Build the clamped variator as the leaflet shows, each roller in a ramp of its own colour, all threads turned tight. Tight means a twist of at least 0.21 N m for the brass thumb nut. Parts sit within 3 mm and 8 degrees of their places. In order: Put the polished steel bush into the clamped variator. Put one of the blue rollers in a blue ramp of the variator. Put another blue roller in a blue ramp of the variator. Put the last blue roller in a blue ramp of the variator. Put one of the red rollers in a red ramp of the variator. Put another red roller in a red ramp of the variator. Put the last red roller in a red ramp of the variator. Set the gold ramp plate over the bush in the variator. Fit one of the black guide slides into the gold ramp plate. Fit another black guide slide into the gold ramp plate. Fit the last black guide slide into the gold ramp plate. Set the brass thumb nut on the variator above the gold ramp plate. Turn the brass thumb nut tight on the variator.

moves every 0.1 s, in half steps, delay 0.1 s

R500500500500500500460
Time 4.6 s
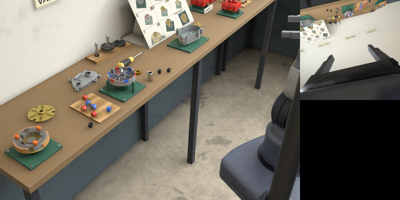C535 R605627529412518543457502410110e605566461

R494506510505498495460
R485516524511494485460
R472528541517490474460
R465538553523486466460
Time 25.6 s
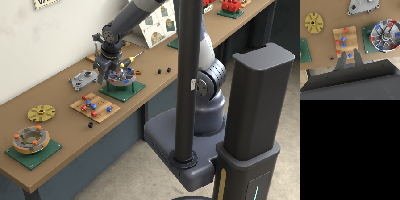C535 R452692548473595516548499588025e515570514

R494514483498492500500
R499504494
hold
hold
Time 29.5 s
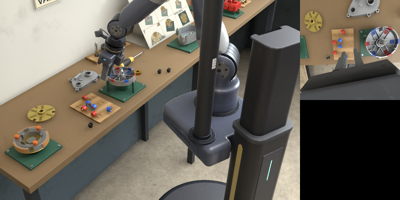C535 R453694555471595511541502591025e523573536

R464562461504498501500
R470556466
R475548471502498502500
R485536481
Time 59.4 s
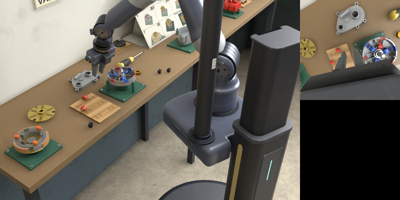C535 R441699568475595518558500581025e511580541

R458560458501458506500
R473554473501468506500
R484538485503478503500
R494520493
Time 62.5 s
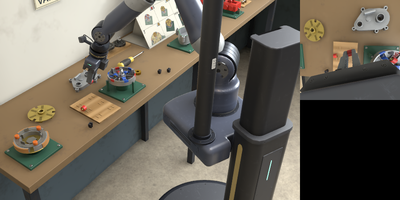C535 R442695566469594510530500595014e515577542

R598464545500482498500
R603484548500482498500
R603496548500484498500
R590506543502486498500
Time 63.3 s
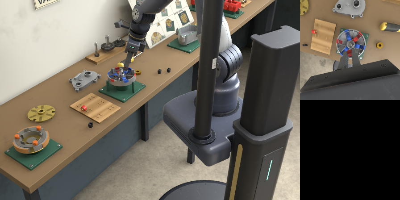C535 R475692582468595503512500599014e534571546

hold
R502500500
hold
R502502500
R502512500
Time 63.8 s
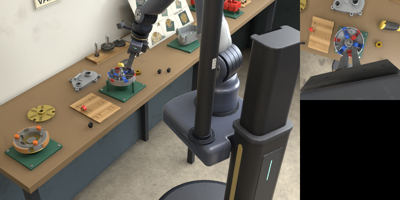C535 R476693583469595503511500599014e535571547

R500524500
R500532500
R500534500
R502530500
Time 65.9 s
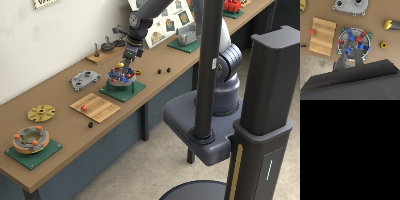C535 R468695575470595506516499599025e530572544

R411492414500520502500
R410494410497520503500
R410506412495518503500
R415528417495520505500
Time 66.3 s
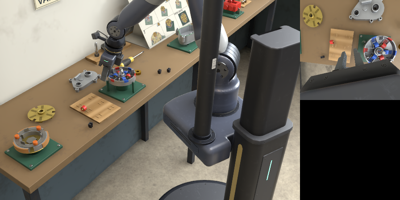C535 R449694556470595510529499596025e520574537

R432548434497520505500
R448562452498516502500
R467562471500512502500
R481552482500510502500
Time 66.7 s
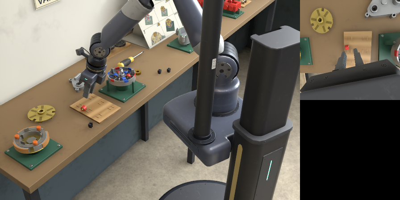C535 R437706545470595513540500591025e505583532

R491532490500506502500
hold
hold
R502498500
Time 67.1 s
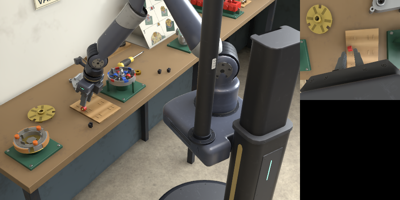C535 R435711543470594514543500590025e501585531

hold
R498506502500502500500
R495516505500504500500
R493522506500504500500
R495524503500504500500
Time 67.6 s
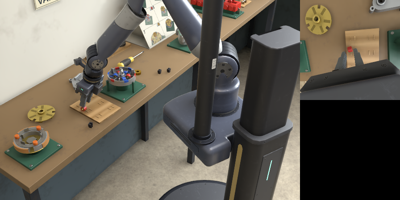C535 R434713544470594514544500590025e498588532

R495522503
R497516503500502500500
R498508502
hold
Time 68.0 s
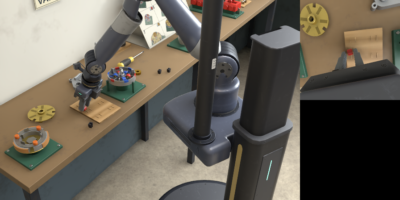C535 R433717544471594515546500589025e495590532

hold
R502498500500500500475
hold
hold
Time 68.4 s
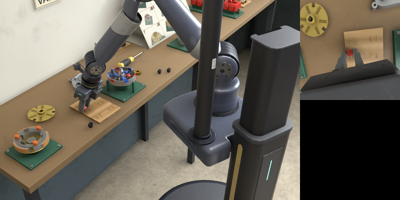C535 R433718544471594515546500589017e495590532

hold
hold
R502500502
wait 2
R508478498500498500500
R516456496502494498500
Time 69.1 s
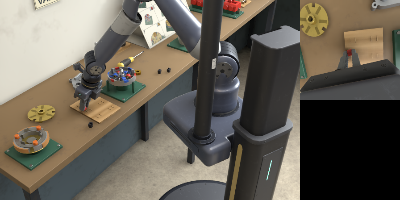C535 R433718544471594515546500589014e495590532

R519438502503480493500
R519436510506464488500
R520430518505454485500
R524430523504450483500
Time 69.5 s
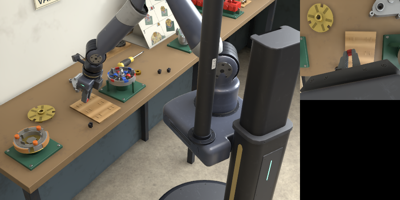C535 R437704545474596513528495596014e507581533

R529438528505446485500
R533450536505444485500
R541468544503446485500
R547480553503444485500
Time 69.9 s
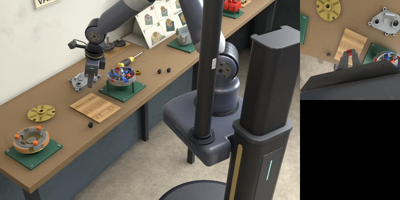C535 R443692552481598506487491599014e515576537

R550490558501446487500
R553496562500444490500
R555500561500444490500
R552502558500448490500
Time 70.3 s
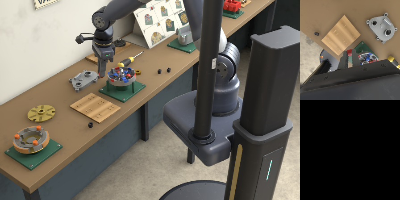C535 R453691565489599500449494586014e519576543

R546504551498454492500
R536506539497462495500
R525508527499470496500
R516510517499480496500
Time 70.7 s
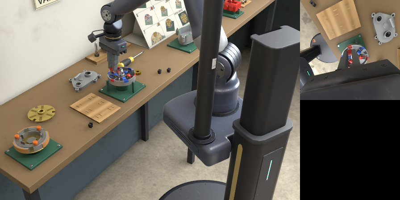C535 R462692575495600495424499565014e520576548

R510506508500490498500
R505502503
hold
hold
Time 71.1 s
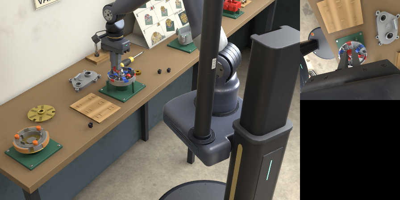C535 R463693577496600495420500559014e520577549

R500512500
R500526500
R500534500
R500534500
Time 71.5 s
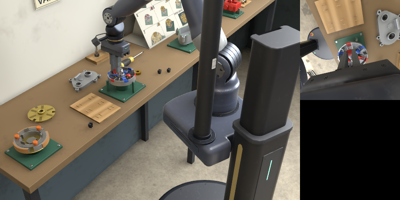C535 R463698577496600495420500559014e517579550

R502532500500498500500
R502526500
R502520500
R502512500
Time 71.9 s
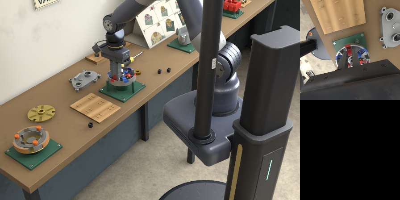C535 R463704577497600495419500559014e514581552

R502506500
hold
hold
R502498500500500500510
R502498500500500500504
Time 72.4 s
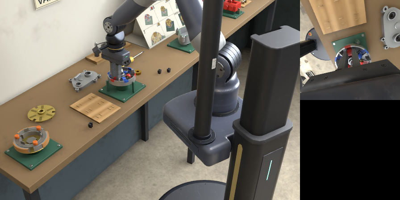C535 R463705577496600495419500559014e513582553

hold
hold
R502494500
R502476502
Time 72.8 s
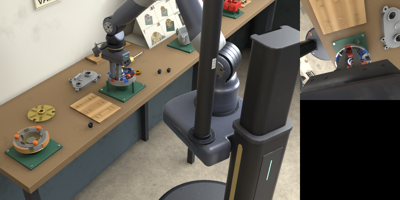C535 R463705577497600495419500559018e513581552

R498456498500502502532
R474450485504512507500
R446458471505520513500
R416474457507530521500
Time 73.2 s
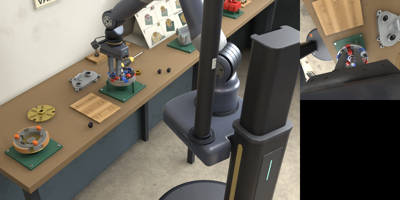C535 R459697575493600497423496563035e517578548

R398490449506538525500
R392496447504540526500
R391496445499540525500
R395494444495538522500
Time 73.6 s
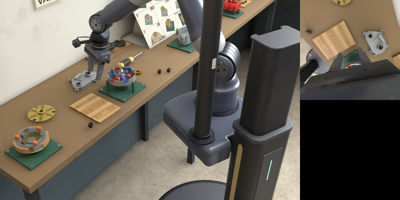C535 R437694564476597505445482581050e510580541

R395496442489538517500
R396502441486538511500
R399510443483538508500
R406532448481540506500
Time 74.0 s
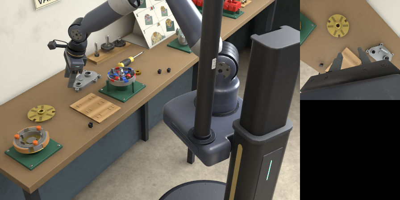C535 R414694551468594506472485595050e498589536

R420552455481538506500
R439562465483534508500
R455560475487528507500
R475548487491520506500
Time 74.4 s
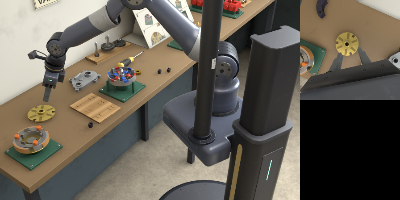C535 R398706541465594503499496600050e486601534

R484536491495514503500
R495518495497508503500
hold
hold
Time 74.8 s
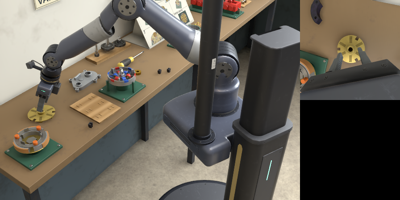C535 R394712540463593503508500600050e483605533

hold
R497510503500498500490
R490522502
R488526503
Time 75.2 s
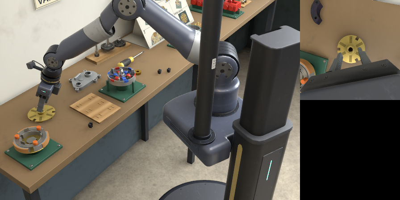C535 R394714540463593503508500600044e481607533

R490522502502500500500
R495518503
R496512501
R498504500
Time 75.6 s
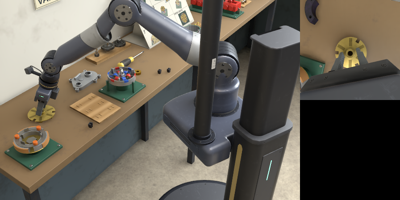C535 R391719540464593503508499600040e479611534

hold
hold
R502498500500500500460
hold
hold
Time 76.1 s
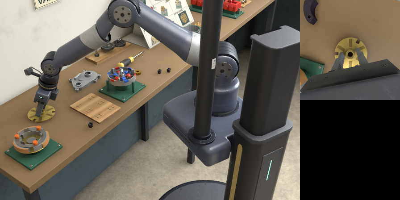C535 R391719540463593503508499600034e479612534

hold
hold
hold
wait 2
R504476501
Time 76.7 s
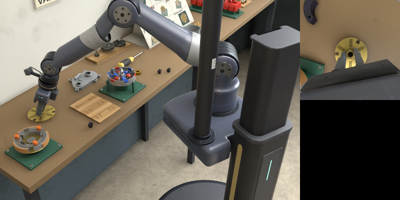C535 R391719540464593503508499600027e479612534

R507450503
R512426506500498500500
R521412512502494500500
R540404522502492500500
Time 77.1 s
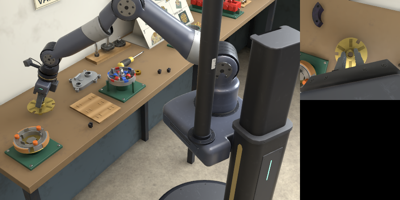C535 R393705542463593503506499600027e485602534

R560412529504492499500
R582440545507492496500
R596472554509492494500
R606490562509494496500
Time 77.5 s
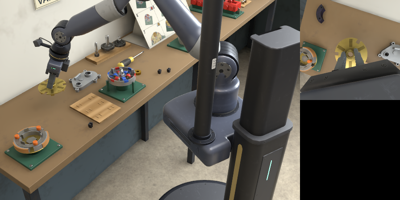C535 R409692551465594505499494600027e499588537

R606496560509494496500
R605498558507492496500
R608500560503490497500
R607498558498490498500
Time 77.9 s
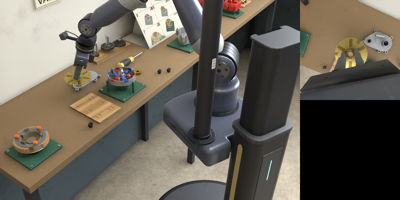C535 R432692564466594507493490599027e512579541

R603498557494492499500
R603498555492490502500
R597498550490490502500
R586498546492490502500
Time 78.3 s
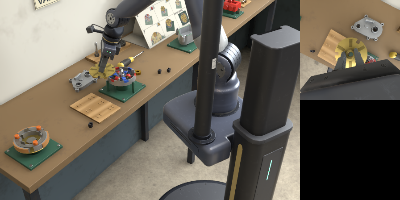C535 R454691576465594499486496599027e524574547

R572498539495492503500
R554498529495494503500
R539498520496496501500
R521500510
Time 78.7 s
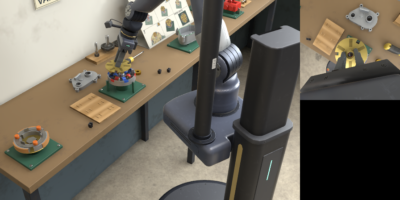C535 R466691583464593494482499598027e530573550

hold
R502498500
hold
R502500500
R502504500
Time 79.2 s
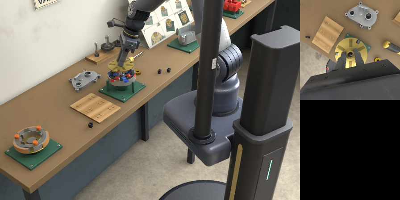C535 R467691583464593494482499598027e530573551

R502508500
R502510500
R502510500
R502510502
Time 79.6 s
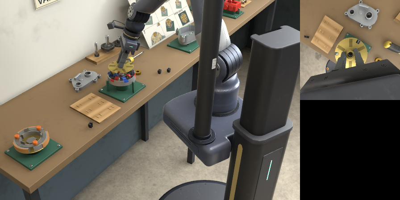C535 R467694583464593494482499598027e529574552

R502510502
R502510500
R502510500
R500510500
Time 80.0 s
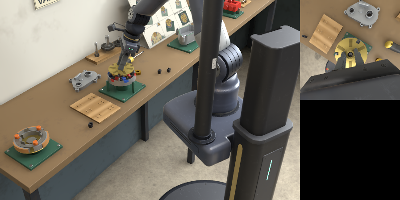C535 R467696583464593494482499598027e528575553

R500508500
R502508500
R502510500
R502512500
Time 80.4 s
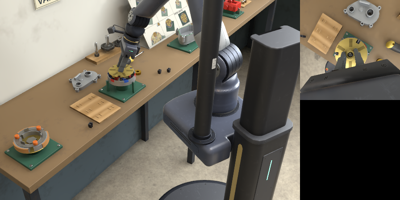C535 R467699583464593494482499598027e526576554

R502510500
R502510500
R502508500
hold
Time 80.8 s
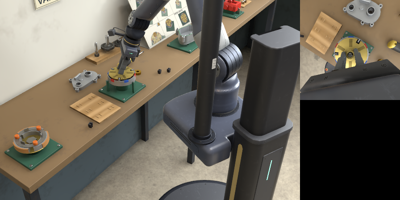C535 R467701583464593494482499598027e525577556

R502500500
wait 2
R502500500500500500510
R502500500500500500509
hold
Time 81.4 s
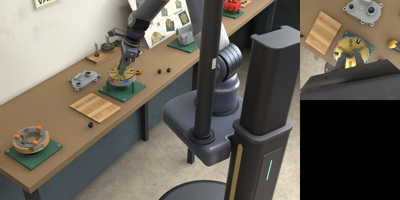C535 R467701583464593494482499598036e525577556

hold
R502492502
R507474505500500498500
R517462513499504496500
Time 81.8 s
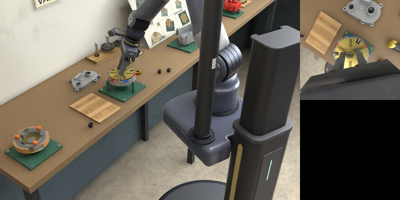C535 R467699584465593494482500598036e526576555

R542470530496514491497
R564482549495522487500
R580490562494528483500
R591498567495532479500
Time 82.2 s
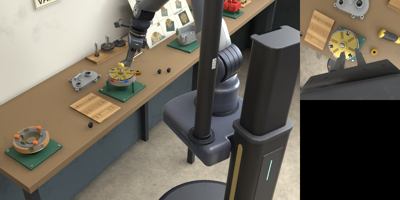C535 R479694593472596495496504600033e533574555

R596510570495534477500
R592524569497536476500
R584542563499536478500
R572554555501536477500
